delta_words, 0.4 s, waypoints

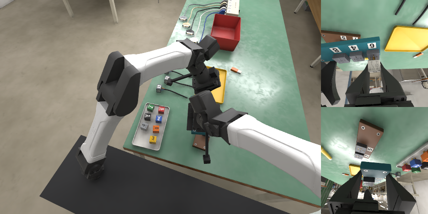R 156 587 293, 6 79 62, -100 2 8, 62. L 179 546 422, 59 81 -4, 9 -1 100, 27. Camera 693, 0 84 55, 100 0 0

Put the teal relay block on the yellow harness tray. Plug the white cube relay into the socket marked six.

R right 0 tipaway 0 close 10 L up 3 tipaway 0 close 10
